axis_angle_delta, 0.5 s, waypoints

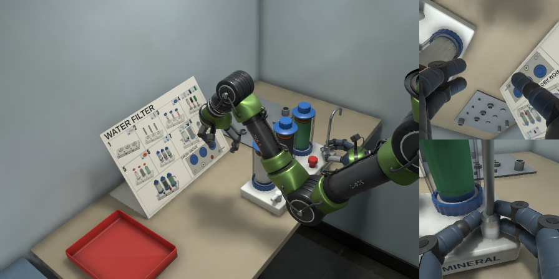R 452 -126 859, 96 -17 -21, -16 -99 5, 13, tips 0 -15 144, 12 12 145, -12 17 145. L 610 228 1015, 4 -21 -98, 90 43 -6, 49, tips 0 34 146, 12 -33 146, -12 -32 147. Base. Camera -61 941 1774, 57 -56 -60, -73 -68 -6

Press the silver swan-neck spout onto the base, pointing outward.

right position: 0.0 0.0 0.2; rotation: 0.64 0.76 -0.05 1.1; gripper: 0.0; thumb: 0.0 2.1 -1.0; index: 0.0 -1.3 -0.5; middle: 0.0 -1.5 -0.6
left position: 0.1 -0.1 0.0; rotation: 0.99 0.05 0.13 0.3; gripper: 4.9; thumb: 0.0 0.0 0.0; index: 0.0 -0.1 0.0; middle: 0.0 0.0 0.0
base: -0.1 0.0 0.0
